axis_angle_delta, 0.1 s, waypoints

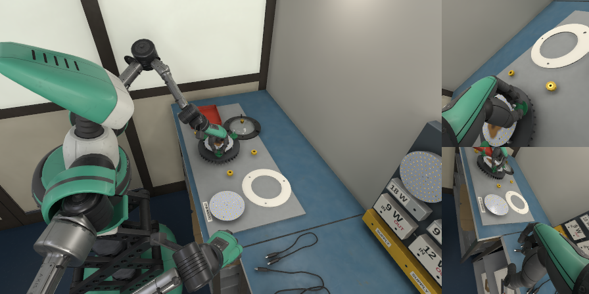R 360 -379 957, 1 0 -100, 72 70 1, 29, tips 16 16 107, 16 78 107, 6 43 74, -10 40 66, -22 39 59. L 491 102 879, 0 1 -100, -100 2 0, 7, tips 15 -35 124, 24 -56 125, 7 -57 125, -10 -40 60, -21 -40 55. Base. Camera 296 -664 1605, 19 72 -67, 96 -27 -1

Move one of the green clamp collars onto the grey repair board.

right position: 0.1 0.1 0.0; gripper: 3.0; thumb: 0.0 0.0 0.1; index: 0.0 0.1 0.1; middle: 0.0 0.0 0.0; ring: 0.0 0.0 0.0; little: 0.0 0.0 0.0
left position: 0.0 0.0 0.5; rotation: 0.16 -0.93 0.32 0.1; gripper: 0.0; thumb: 0.1 -1.5 -0.5; index: -0.2 0.7 -0.3; middle: 0.0 0.7 -0.3; ring: 0.0 -0.1 -0.3; little: 0.0 -0.1 -0.3
base: 0.0 0.0 0.0
